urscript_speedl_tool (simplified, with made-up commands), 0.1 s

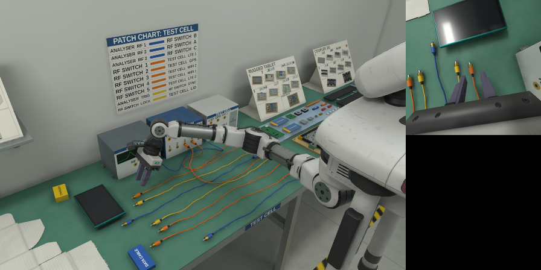R -223 797 954, -34 91 -25, -60 0 80, 31. Base. Camera 1666, 1 52 85, 100 -2 0

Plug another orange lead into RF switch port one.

speedl(in_tool([0.008, -0.015, 0.034, 0.04, -0.04, -0.09]), a=5)
rq_move(183)
set_base([0.000, 0.000, 0.00])
